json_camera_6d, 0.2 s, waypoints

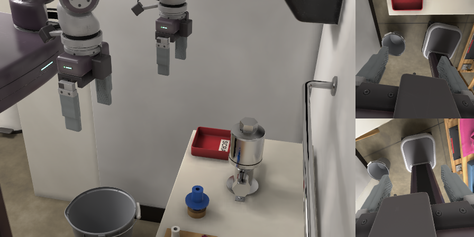R -165 -16 864, -1 85 52, -40 47 -78, 94. L -14 -143 1176, -1 85 52, -40 47 -78, 94. Camera 758, 1 -85 -52
{"right": {"position": [-0.165, -0.016, 0.864], "rotation": [0.916, 0.219, -0.336, -0.401, 0.474, -0.784], "gripper": 0.094}, "left": {"position": [-0.014, -0.143, 1.176], "rotation": [0.916, 0.218, -0.336, -0.401, 0.475, -0.784], "gripper": 0.094}}

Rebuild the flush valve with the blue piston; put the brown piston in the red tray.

{"right": {"position": [-0.165, -0.016, 0.864], "rotation": [0.916, 0.219, -0.336, -0.401, 0.474, -0.784], "gripper": 0.094}, "left": {"position": [-0.014, -0.143, 1.176], "rotation": [0.916, 0.218, -0.336, -0.401, 0.475, -0.784], "gripper": 0.070}}
